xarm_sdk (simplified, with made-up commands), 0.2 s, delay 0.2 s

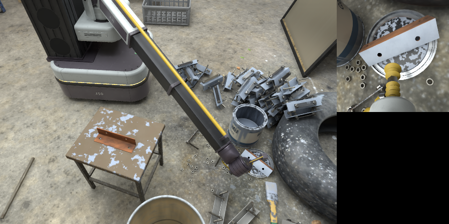R 842 -610 63, 48 52 -71, 62 -77 -15, 40. Camera 516 -1194 1091, -7 64 -76, 100 10 -1
arm.set_servo_cartesian([842.4, -609.7, 63.3, -168.4, -43.6, 30.5])
arm.set_gripper_position(850)

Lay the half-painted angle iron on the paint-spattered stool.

arm.set_servo_cartesian([870.2, -593.3, 37.0, -168.6, -44.0, 30.7])
arm.set_gripper_position(0)
